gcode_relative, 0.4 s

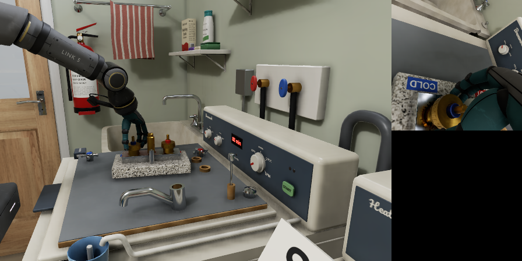R 487 170 94, -10 -10 -99, 72 68 -14, 47, tips 13 9 105, 20 69 105, 6 69 105. Base. Camera 414 -615 335, 31 92 -25, 95 -32 0

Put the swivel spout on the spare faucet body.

G91 G1 X0.9 Y-2.5 Z30.6 A0.2 B-0.1 C-1.0 S46.8
M100 (base) 0.3 -0.1 0.0
